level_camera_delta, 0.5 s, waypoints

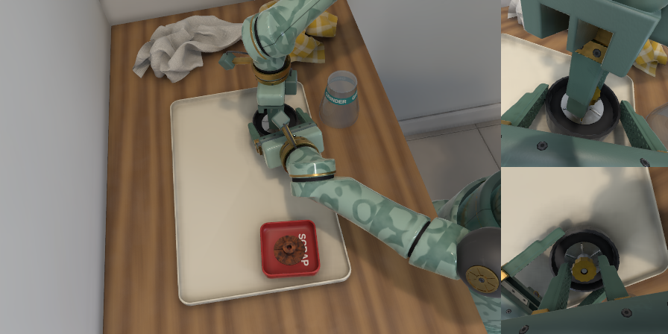R -17 715 574, 0 100 0, 9 0 100, 37. L -15 731 568, -29 38 88, 95 0 31, 94. Base. Camera 766, -8 84 53, 100 9 0

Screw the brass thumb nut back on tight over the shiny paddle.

R500500500500499500467 L499500500499500500490 B500500500
